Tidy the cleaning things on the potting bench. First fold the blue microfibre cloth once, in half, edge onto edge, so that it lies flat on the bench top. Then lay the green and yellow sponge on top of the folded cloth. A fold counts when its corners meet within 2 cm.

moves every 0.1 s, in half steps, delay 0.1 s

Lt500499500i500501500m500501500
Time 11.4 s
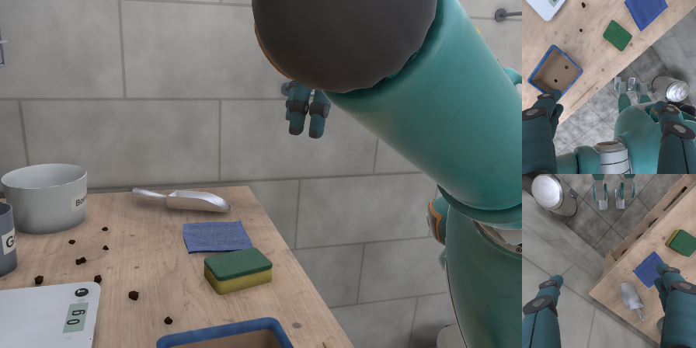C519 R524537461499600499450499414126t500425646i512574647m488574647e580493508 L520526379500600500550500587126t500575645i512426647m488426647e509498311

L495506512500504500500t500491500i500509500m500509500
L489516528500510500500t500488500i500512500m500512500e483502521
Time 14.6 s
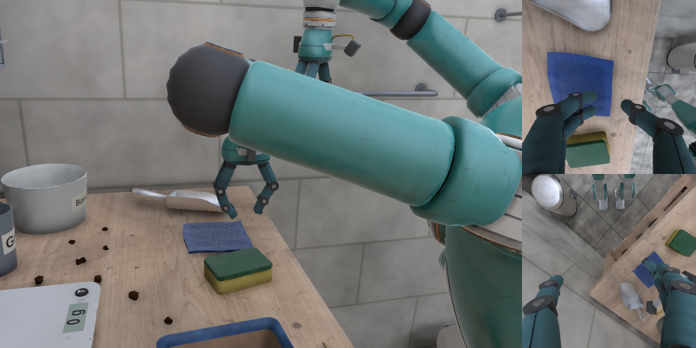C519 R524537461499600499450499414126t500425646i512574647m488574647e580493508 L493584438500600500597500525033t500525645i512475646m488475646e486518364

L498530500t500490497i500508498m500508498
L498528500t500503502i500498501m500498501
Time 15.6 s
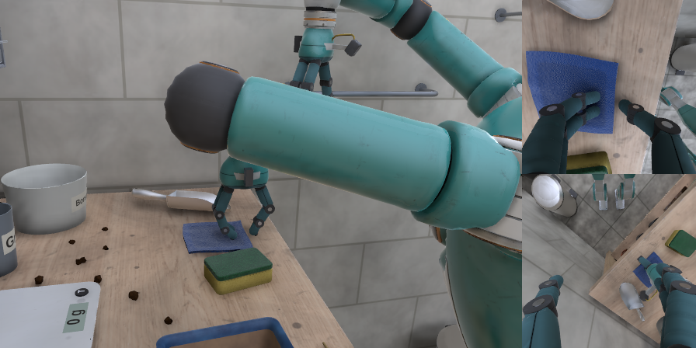C519 R524537461499600500450499414126t500425646i512574647m488574647e580493508 L492594438499600501597500525025t500522645i512480646m488480645e485523365

Li500498502m500498502
Lt500499500m500497502
Lt500495500i500503501m500502501
Li500504501m500503501
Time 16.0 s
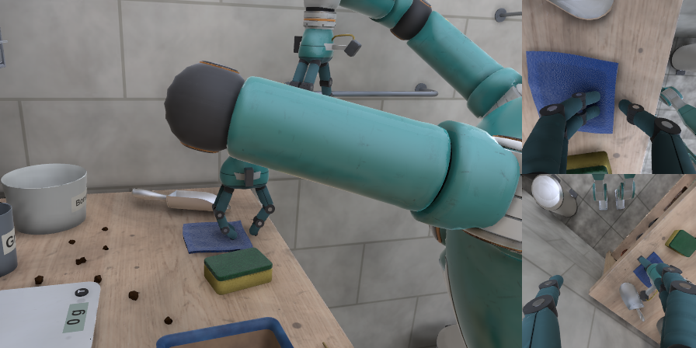C519 R524537461499600499450499414126t500425646i512574647m488574647e580493508 L492594438499600501597501525025t500522645i512480646m488480646e485522365

Lt500495500m500503501
Lt500495500i500504501m500503501
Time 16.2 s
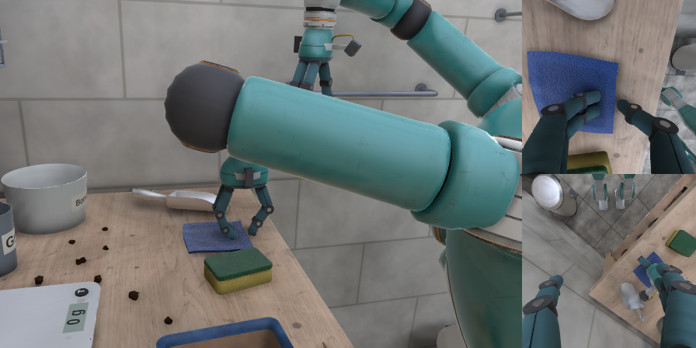C519 R524537461499600499450499414126t500425646i512574647m488574647e580493508 L492594438499600501597501525021t500519645i512481646m488481646e485522365

Lt500495500i500505500m500504500
Lt500495500i500505500m500504500
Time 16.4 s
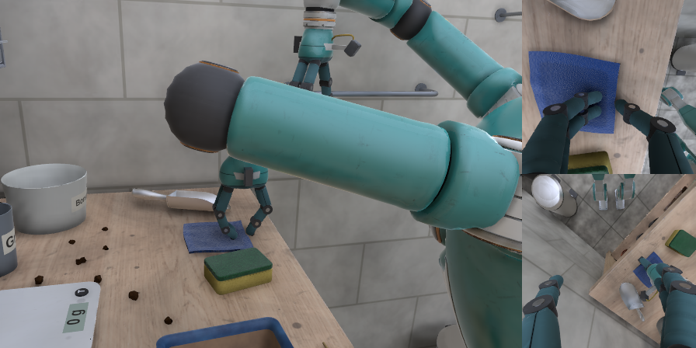C519 R524537461499600499450499414126t500425646i512574647m488574647e580493508 L492594438499600501597501525017t500516645i512483646m488482646e485522365

Lt500495500i500505500m500504500
Lt500495500i500504500
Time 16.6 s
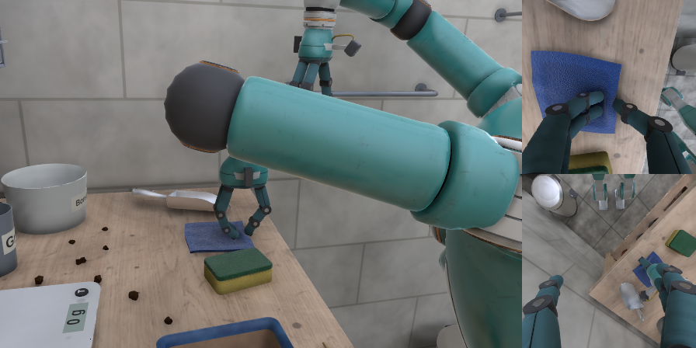C519 R524537461499600499450499414126t500425646i512574647m488574647e580493508 L492594438499600501597501525011t500513645i512485646m488484646e485522365

Lt500495500i500504501m500503501
Lt500495500m500503501
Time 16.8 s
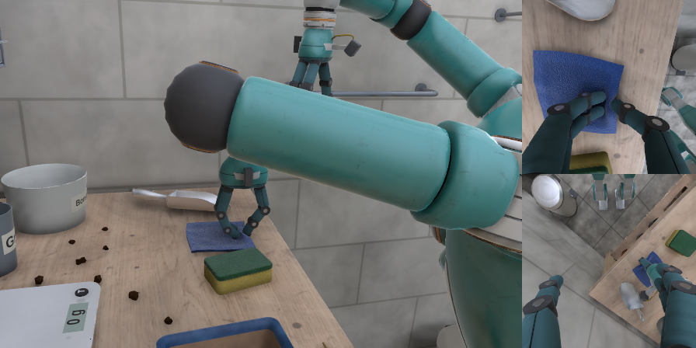C519 R524537461499600499450499414126t500425646i512574647m488574647e580493508 L492594438499600501597501525006t500510645i512488646m488486646e485522365

Lt500495500i500504501m500503501
Lt500495500i500500501m500504501
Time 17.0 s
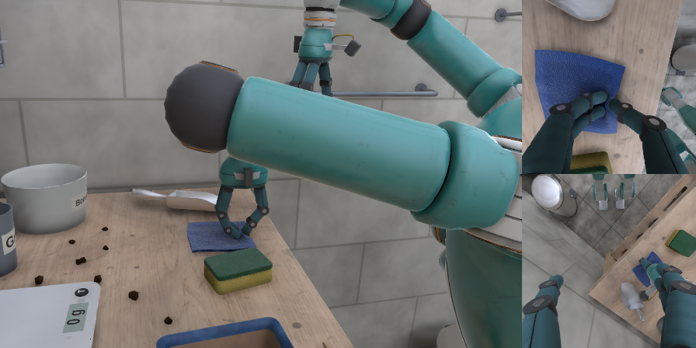C519 R524537461499600499450499414126t500425646i512574647m488574647e580493508 L492594438499600501597501525002t500508646i512489646m488488646e485522365

Lt500494499i500499500
Lt500497499i500501500m500501500
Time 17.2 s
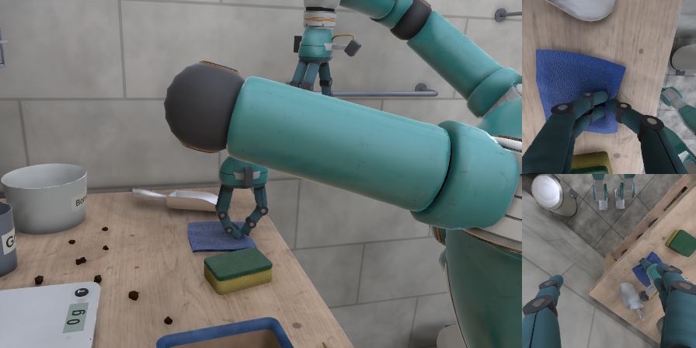C519 R524537461499600499450499414126t500425646i512574647m488574647e580493508 L492594438499600501597501525000t500506647i512490647m488489647e485522365

Lt500492496i500506498m500504498
Lt500488494i500510497m500508497
Lt500486492i500512496m500510496
hold
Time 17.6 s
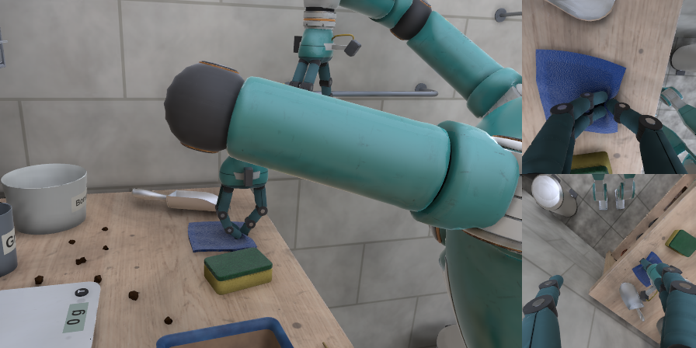C519 R524537461499600499450499414126t500425646i512574647m488574647e580493508 L492594438499600501597501525000t500504646i512490646m488489646e485522365

hold
L497496497
L493480496
L483468496500502500500
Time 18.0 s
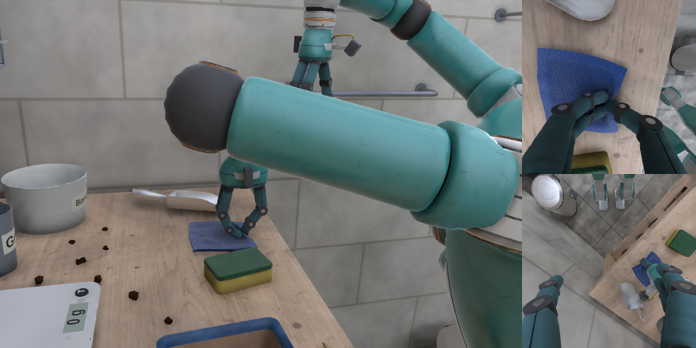C519 R524537461499600499450499414126t500425646i512574647m488574647e580493508 L492594438500600500597500525000t500504646i512491646m488490646e485522364

L476466496
L469470493500502500500
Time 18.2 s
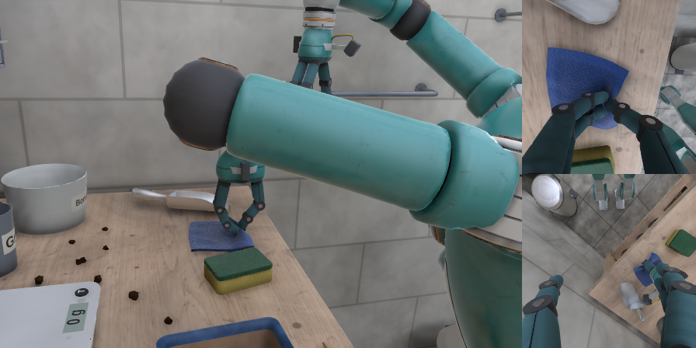C519 R523537461499600499450499414126t500425646i512574647m488574647e580493508 L490590438500600500597500524000t500504646i512491646m488490646e485521363

L463478493500504498500
L461488492
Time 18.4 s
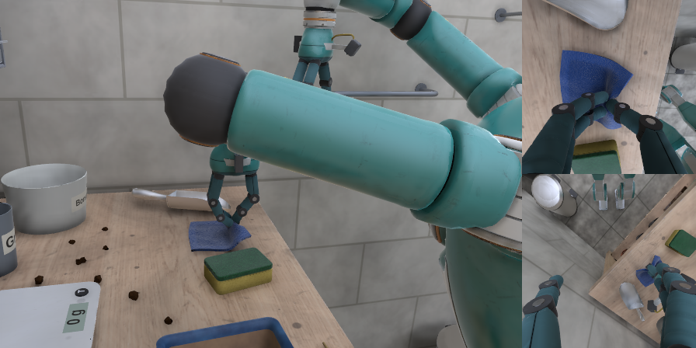C519 R524537461499600499450499414126t500425646i512574647m488574647e580493508 L487587437500600500597500523000t500504646i512491646m488490646e485520362

L463500491500502500500
L467510492
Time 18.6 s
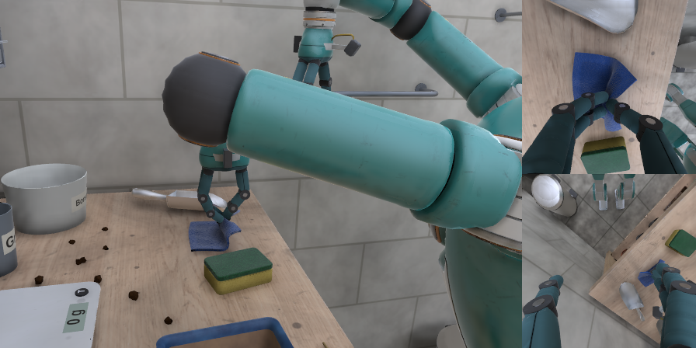C519 R524537461499600499450499414126t500425646i512574647m488574647e580493508 L482585436500600500598500522000t500504646i512491646m488490646e485520361

L472520495
L476522496
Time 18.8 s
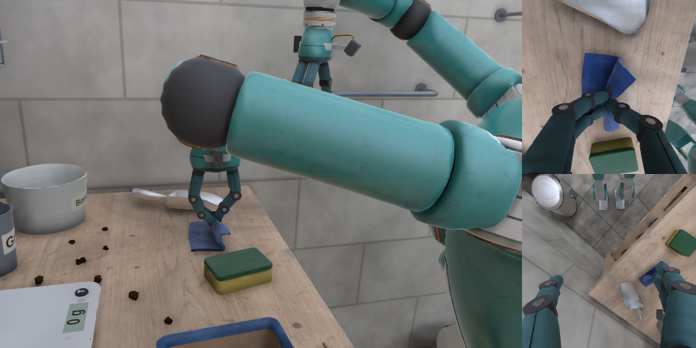C519 R524537461499600499450499414126t500425646i512574647m488574647e580493508 L479586435500600500598500522000t500504646i512491646m488490646e485521361

L481520497
L489512497
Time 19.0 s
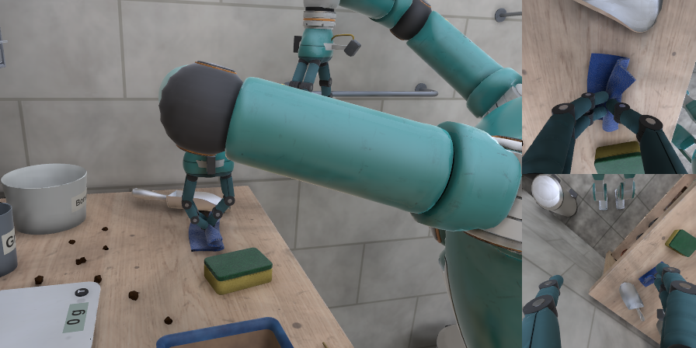C519 R524537461499600499450499414126t500425646i512574647m488574647e580493508 L476589435500600500598500522000t500504646i512491646m488490646e484522361

hold
L500500500
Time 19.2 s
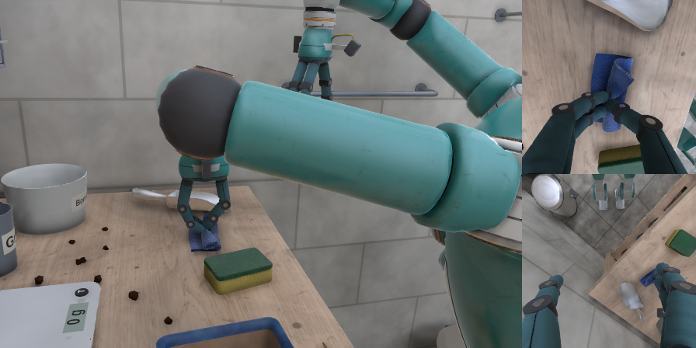C519 R524537461499600499450499414126t500425646i512574647m488574647e580493508 L475590434500600500598500522000t500504646i512491646m488490646e484523360

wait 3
Lt500490495i500507497m500506498
L498498500t500510501i500490501m500490502
L496498499t500531502i500471502m500470502
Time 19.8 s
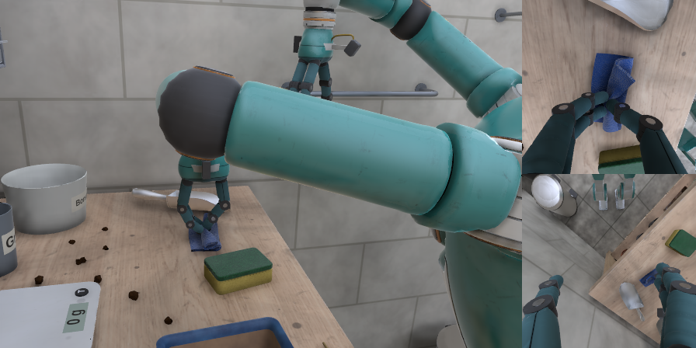C519 R524537461499600499450499414126t500425646i512574647m488574647e580493508 L475590434500600500598500522000t500505646i512491646m488490646e484523360

L494494500t500544500i500465501m500462501
L491480498
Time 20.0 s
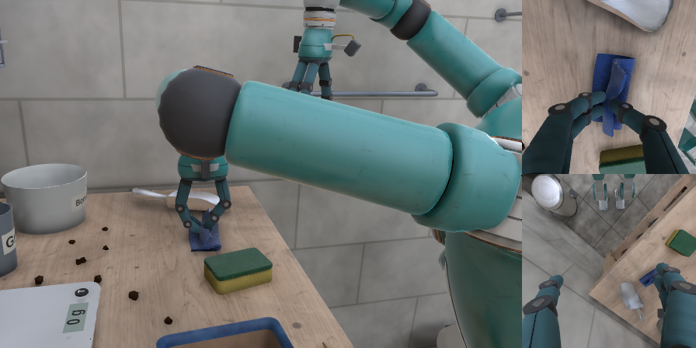C519 R524537461499600499450499414126t500425646i512574647m488574647e580493508 L474590434500600500598500522017t500515647i512482648m488480647e484523360

L489464497500502500500t500520498i500482498
L493454496500510500500
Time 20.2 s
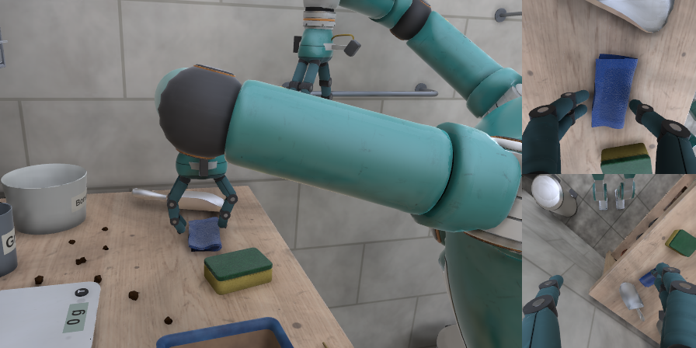C519 R524537461499600499450499414126t500425646i512574647m488574647e580493508 L473588434500600500598500522067t500543647i512460648m488457648e484523360

L499450496500520500500i500494499e506476499
L508456490500528500500e507474486
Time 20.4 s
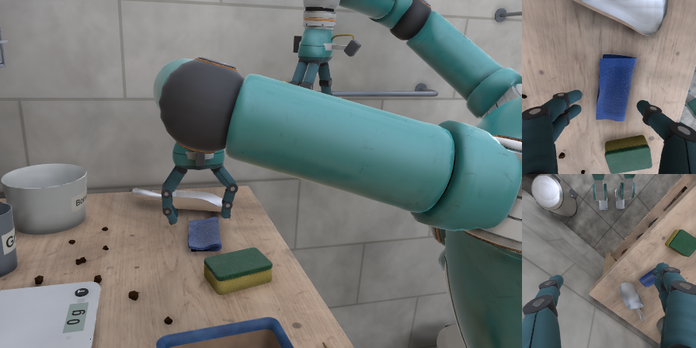C519 R524537461499600499450499414126t500425646i512574647m488574647e580493508 L472583434500600500598500518080t500549646i512453647m488452647e485521360

L515468478500536500500
L517484471500538500500
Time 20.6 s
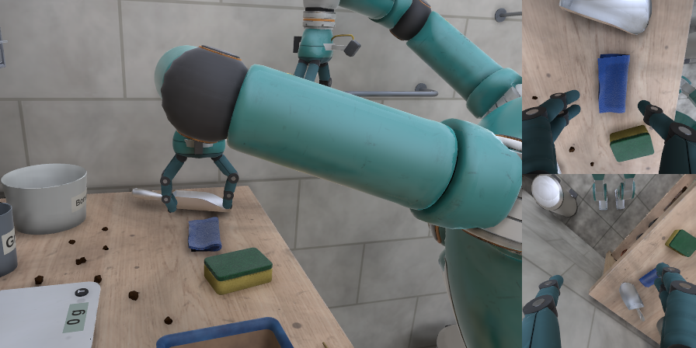C519 R524537461499600499450499414126t500425646i512574647m488574647e580493508 L473578433500600500600500508082t500550646i512451647m488451647e486518359

L518496466500538500500
L520502464498538500500
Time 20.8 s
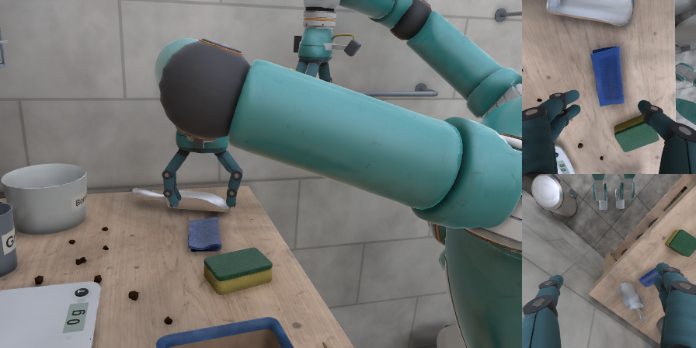C519 R524537461499600499450499414126t500425646i512574647m488574647e580493508 L475576430500600500600500493082t500550646i512451647m488451647e486517355

L522504463498538500500
L522504463500538500500
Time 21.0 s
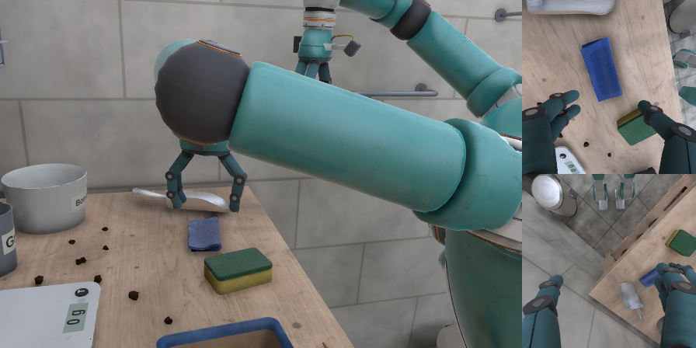C519 R524537461499600499450499414126t500425646i512574647m488574647e580493508 L477576426500600500598500479082t500550646i512451647m488451647e486517351

L521504462500538500500
L521504462500538500500
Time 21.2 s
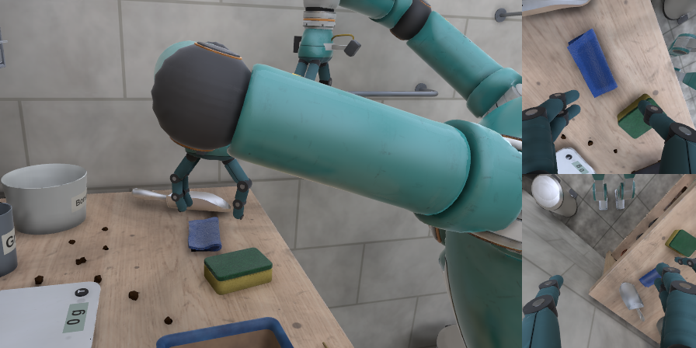C519 R524537461499600499450499414126t500425646i512574647m488574647e580493508 L479576422499600500594501465082t500550646i512451647m488451647e486517347

L522504463500536498500
L522504463500536498500e508496467
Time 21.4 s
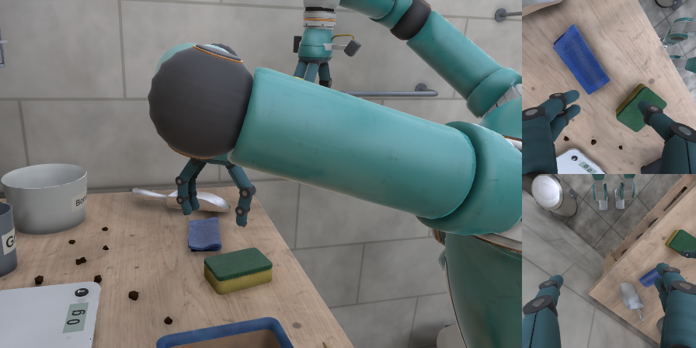C519 R524537461499600499450499414126t500425646i512574647m488574647e580493508 L482577417499600500587501451082t500550646i512451647m488451647e487518342

L520504464500538500500
L521502462500538500500
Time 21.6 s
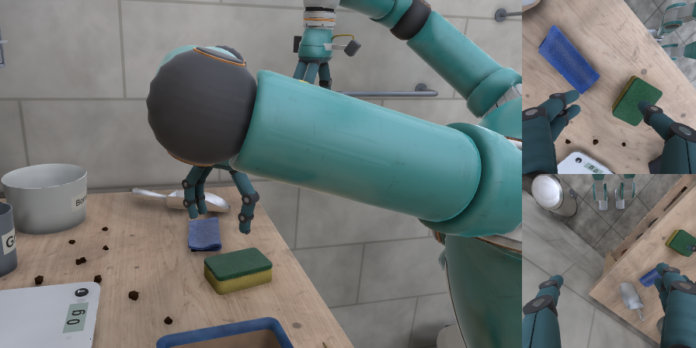C519 R524537461499600499450499414126t500425646i512574647m488574647e580493508 L484577413500600500580500440082t500550646i512451647m488451647e487518338

L521504462498538500500
L520504464498536500500
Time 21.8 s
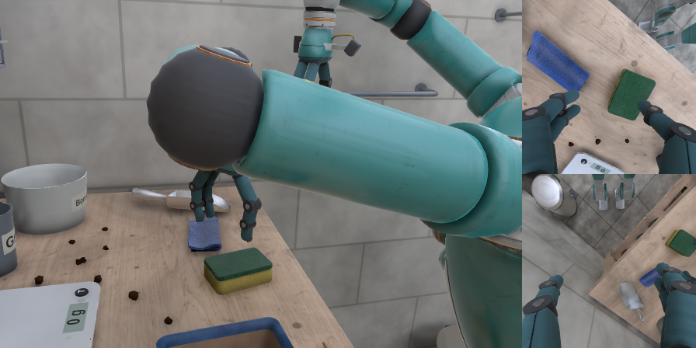C519 R524537461499600499450499414126t500425646i512574647m488574647e580493508 L487577409500600501570501428082t500550646i512451647m488451647e488518334

L519504468500532498500
L514502476500524498500
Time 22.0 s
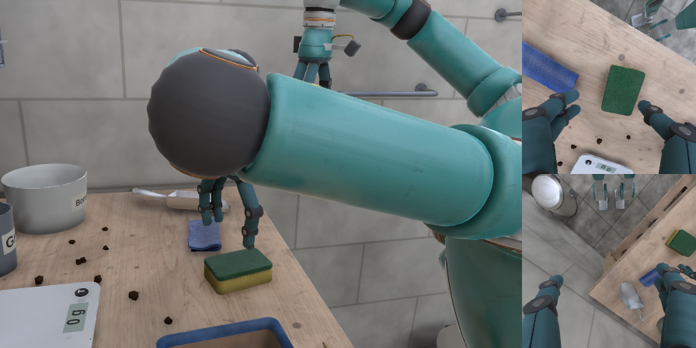C519 R524537461499600499450499414126t500425646i512574647m488574647e580493508 L489578405499600500559501419082t500550646i512451647m488451647e490518330

L508500483500516500500
L504500493500508500500
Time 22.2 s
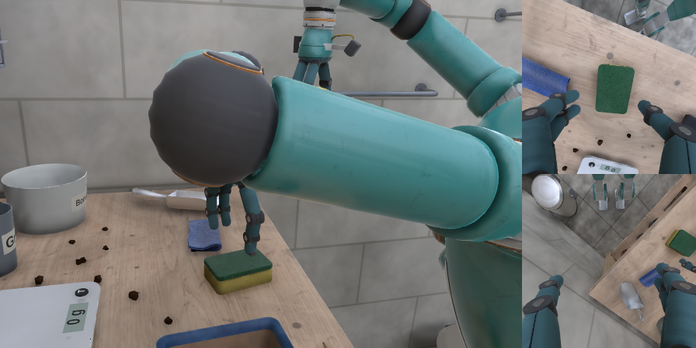C519 R524537461499600499450499414126t500425646i512574647m488574647e580493508 L491578402500600500551500414082t500550646i512451647m488451647e491518327

hold
hold
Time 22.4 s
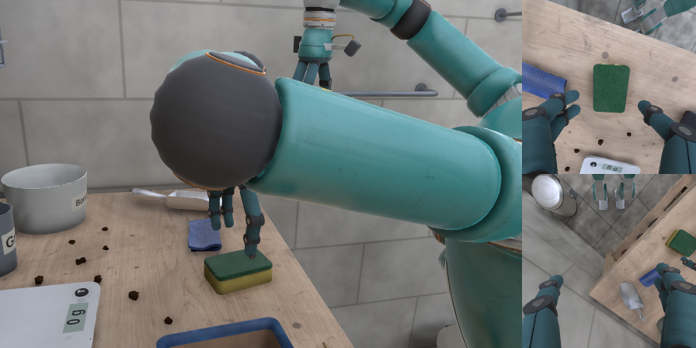C519 R524537461499600499450499414126t500425646i512574647m488574647e580493508 L491578401500600500547501412082t500550646i512451647m488451647e491518326

hold
L502522501
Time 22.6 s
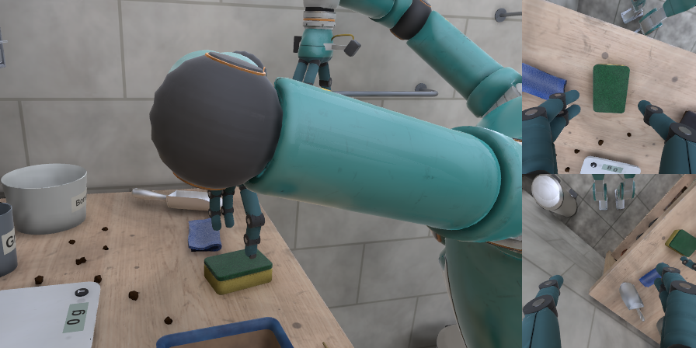C519 R524537461499600499450499414126t500425646i512574647m488574647e580493508 L491578401500600500547500412082t500550646i512451647m488451647e491518326

L505542503
L505550503500502500500
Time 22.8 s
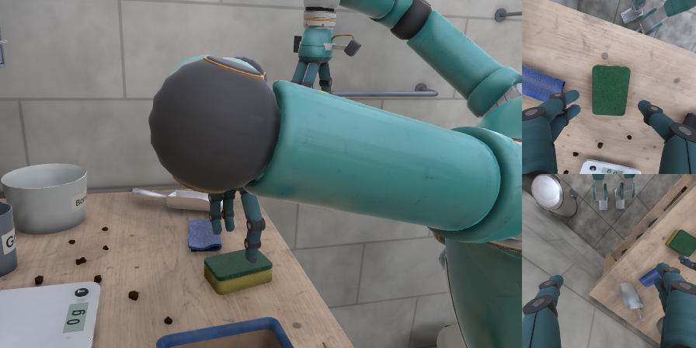C519 R524537461499600499450499414126t500425646i512574647m488574647e580493508 L492581401500600500548500412082t500550646i512451647m488451647e491519326

L502548501e496510507
L500544500
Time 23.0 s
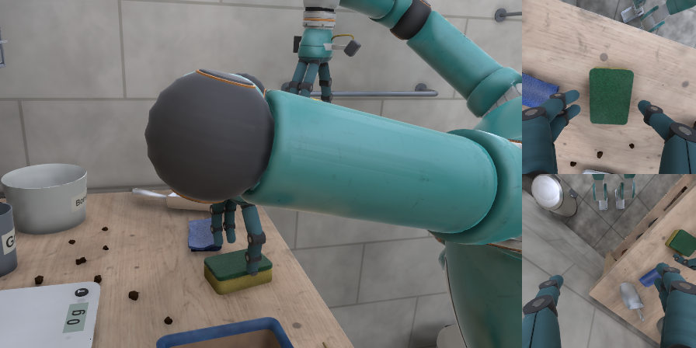C519 R523537461499600499450499414126t500425646i512574647m488574647e580493508 L492587402500600500547500412082t500550646i512451647m488451647e490521327

L500534500
L500520500
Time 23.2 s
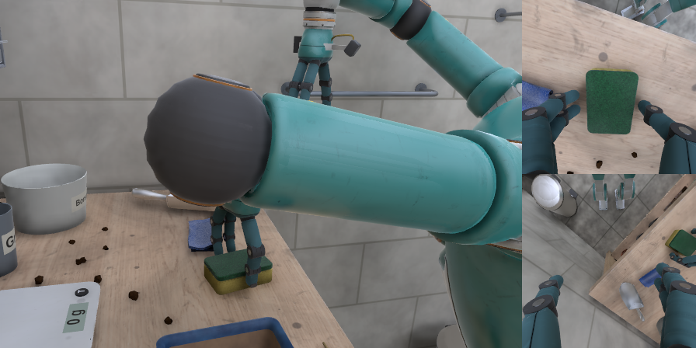C519 R524537461499600499450499414126t500425646i512574647m488574647e580493508 L492591402500600500547500412082t500550646i512451647m488451647e489522327

hold
hold
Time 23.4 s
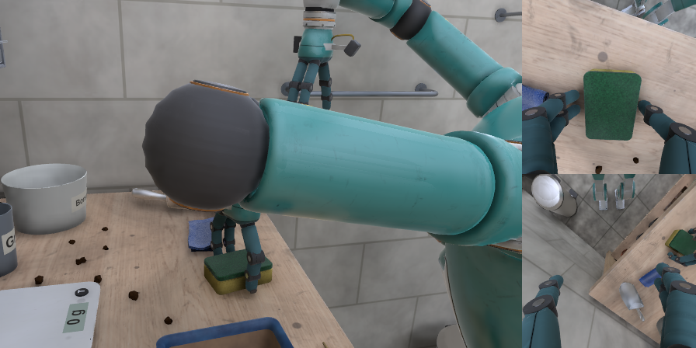C519 R524537461499600499450499414126t500425646i512574647m488574647e580493508 L492593402500600500547500412082t500550646i512451647m488451647e489523328

hold
Lt500490500i500509500m500508500
Lt500486500i500512500m500511500
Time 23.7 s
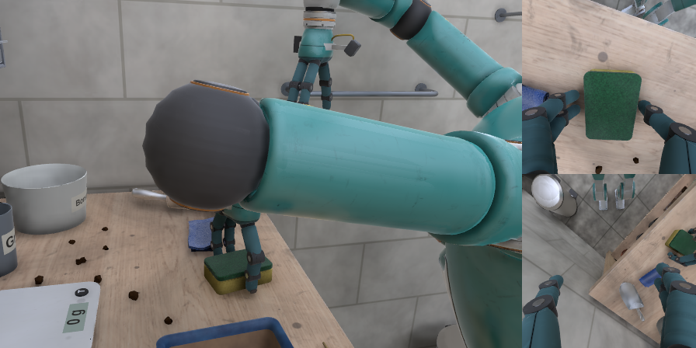C519 R524537461499600499450499414126t500425646i512574647m488574647e580493508 L492593402500600500547500412082t500550646i512451647m488451647e489523328

Li500512500m500511500
Lt500497500i500505500m500505500
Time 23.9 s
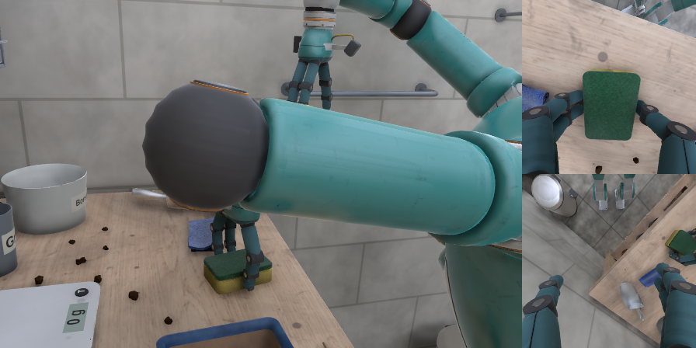C519 R524537461499600499450499414126t500425646i512574647m488574647e580493508 L492593402500600500547500412064t500540646i512459647m488459647e489523327

Lt500496500i500505500m500505500
Li500505500m500505500
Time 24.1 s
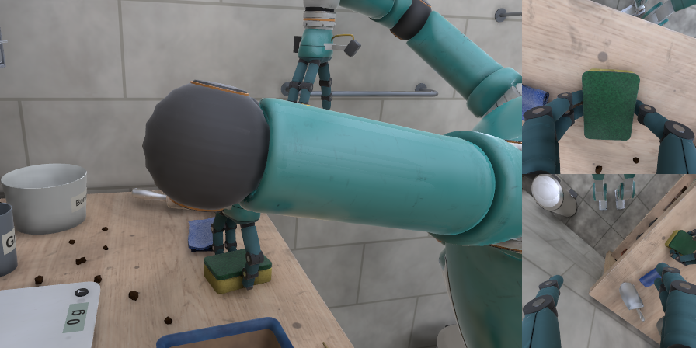C519 R524537461499600499450499414126t500425646i512574647m488574647e580493508 L492593402500600500547500412062t500540646i512461647m488461647e489523327

Lt500499500i500501500m500501500
Lt500496499i500503500m500503499
Lt500492498i500506499m500506499
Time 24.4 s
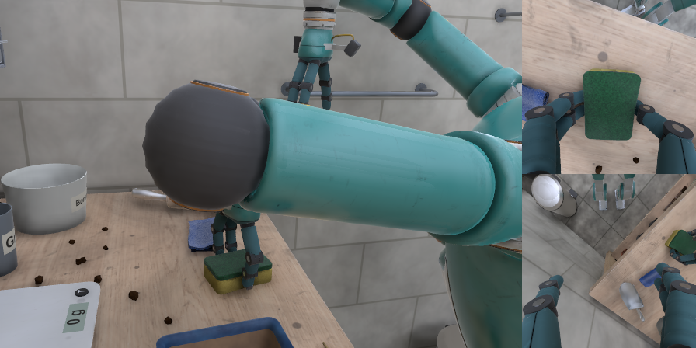C519 R524537461499600499450499414126t500425646i512574647m488574647e580493508 L492593402500600500547500412060t500539646i512462647m488462647e489523327

Lt500489498i500508499m500508499
L500488502500496500500i500508499m500508499
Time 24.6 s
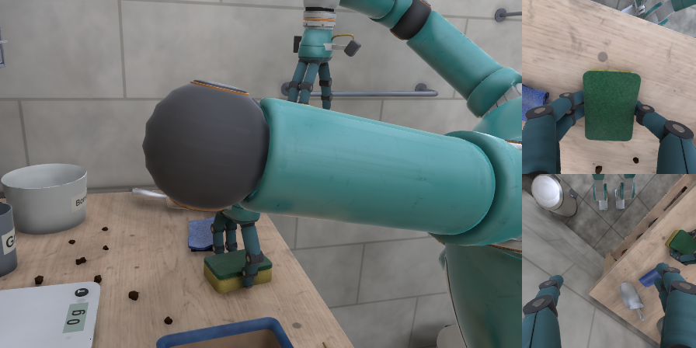C519 R524537461499600499450499414126t500425646i512574647m488574647e580493508 L492593402500600500547500412055t500536645i512464647m488464647e489523327

L499466504500488500500t500491499i500508499m500508499
L494450510500482500500t500493499
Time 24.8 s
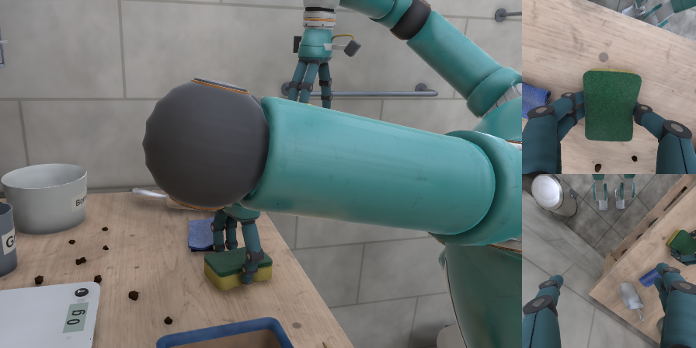C519 R524537461499600499450499414126t500425646i512574647m488574647e580493508 L492591402500600500549500413050t500533645i512466646m488466646e489523328

L490444519500476500500t500495500i500505500m500505500
L486454524500470500500t500497500i500503500m500503500
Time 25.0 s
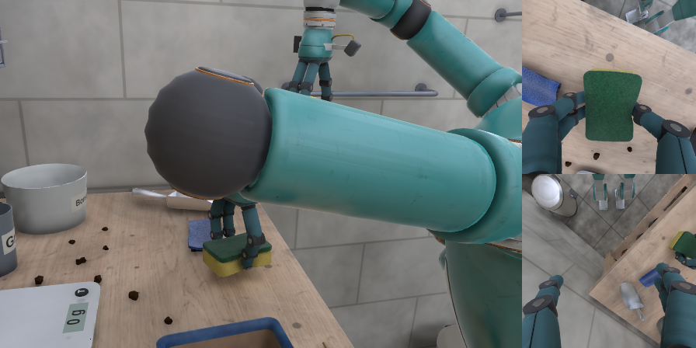C519 R524537461499600499450499414126t500425646i512574647m488574647e580493508 L491585403500600500556500417047t500532645i512468646m488468646e490521328

L484470527500466500500
L485486529500464500500t500498500i500502500m500502500
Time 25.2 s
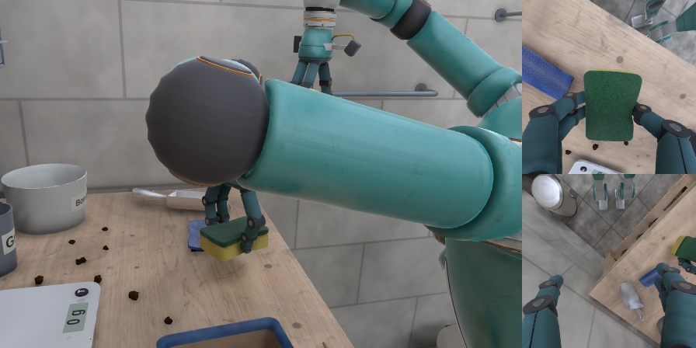C519 R524537461499600499450499414126t500425646i512574647m488574647e580493508 L489580406500600500566500424048t500533645i512468647m488468647e489519330

L484494533500464500500
L480498534500462500500m500502500e493492537
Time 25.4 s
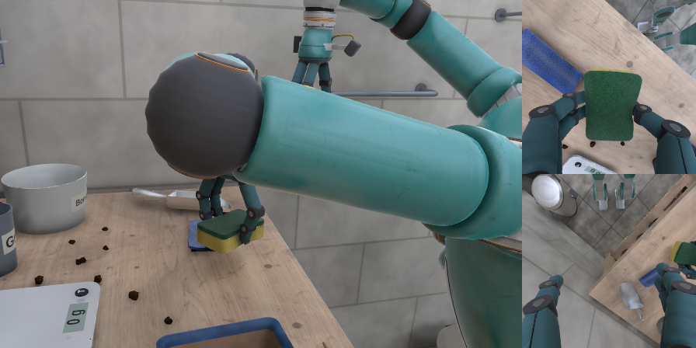C519 R524537461499600499450499414126t500425646i512574647m488574647e580493508 L488579410500600500575500434050t500534646i512467647m488467647e488519334

L478498537500462500500t500498500i500502500
L478496537500464500500
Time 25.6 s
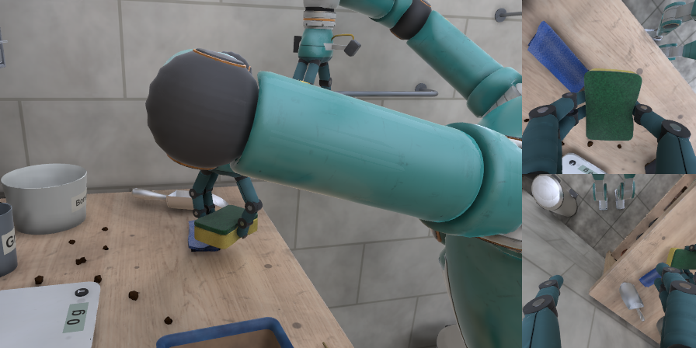C519 R524537461499600499450499414126t500425646i512574647m488574647e580493508 L485579413500600500584500446050t500534646i512467647m488467647e487518337

L480498536500464500500m500502499
L478498537500462502500t500497499
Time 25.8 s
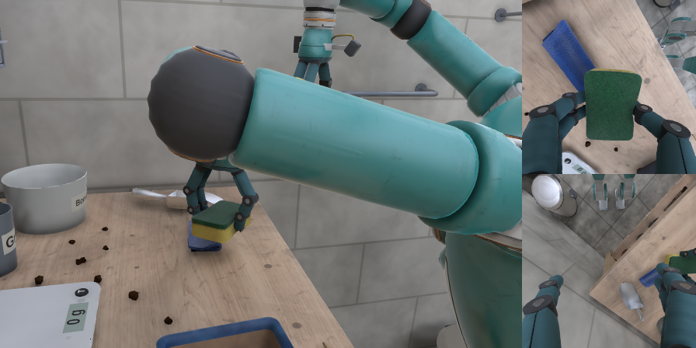C519 R524537461499600499450499414126t500425646i512574647m488574647e580493508 L483579417500600500591499458051t500535646i512466647m488467647e487518342

L480498536500464502500
L480500536500464500500m500502500
